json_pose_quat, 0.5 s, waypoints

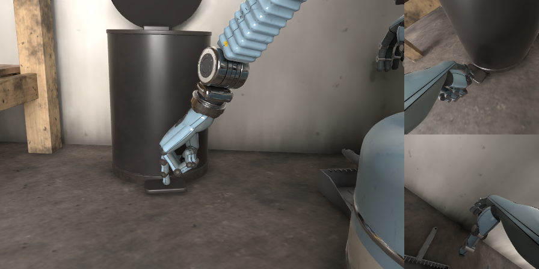R 498 10 276, 0 0 -100, 100 0 0, 108, tips 16 23 126, 25 155 127, 7 155 127, -11 156 122, -28 156 103. L 331 460 58, 12 -45 -88, -24 -88 41, 0, tips 34 -119 86, 32 -166 128, 6 -62 69, -10 -58 62, -22 -58 57. Camera -400 402 336, 97 5 -25, 6 -100 2
{"right": {"position": [0.498, 0.010, 0.276], "rotation": [0.001, -0.707, -0.707, 0.001], "gripper": 0.108, "thumb": [0.016, 0.023, 0.126], "index": [0.025, 0.155, 0.127], "middle": [0.007, 0.155, 0.127], "ring": [-0.011, 0.156, 0.122], "little": [-0.028, 0.156, 0.103]}, "left": {"position": [0.331, 0.460, 0.058], "rotation": [0.224, 0.965, -0.105, 0.089], "gripper": 0.000, "thumb": [0.034, -0.119, 0.086], "index": [0.032, -0.166, 0.128], "middle": [0.006, -0.062, 0.069], "ring": [-0.010, -0.058, 0.062], "little": [-0.022, -0.058, 0.057]}}

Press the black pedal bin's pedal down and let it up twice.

{"right": {"position": [0.498, 0.010, 0.275], "rotation": [0.000, -0.707, -0.707, 0.001]}, "left": {"position": [0.331, 0.457, 0.074], "rotation": [0.240, 0.962, -0.101, 0.082], "index": [0.030, -0.171, 0.125], "ring": [-0.010, -0.058, 0.063], "little": [-0.021, -0.058, 0.056]}}
